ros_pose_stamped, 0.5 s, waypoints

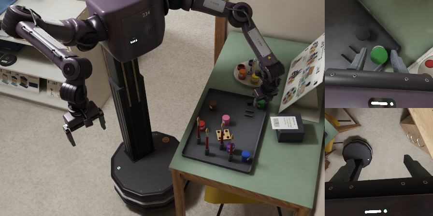R 425 -419 429, 0 0 -100, 0 -100 0, 110. L 458 446 43, -23 7 -97, 28 96 0, 52. Base. Camera 1310 -626 1447, -59 35 -73, 57 82 -8
right_pose: {position: {x: 0.4246, y: -0.4192, z: 0.4292}, orientation: {x: -1.000, y: 0.000, z: 0.001, w: 0.000}}
right_gripper: {position: 0.1100}
left_pose: {position: {x: 0.4578, y: 0.4460, z: 0.0427}, orientation: {x: -0.139, y: -0.983, z: -0.017, w: 0.121}}
left_gripper: {position: 0.0525}
base: {forward: 0.0000, left: 0.0000, turn_left: 0.000}

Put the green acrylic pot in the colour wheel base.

right_pose: {position: {x: 0.4246, y: -0.4191, z: 0.4292}, orientation: {x: -1.000, y: 0.000, z: 0.000, w: 0.000}}
left_pose: {position: {x: 0.4573, y: 0.4464, z: 0.0429}, orientation: {x: -0.139, y: -0.983, z: -0.016, w: 0.118}}
left_gripper: {position: 0.0466}
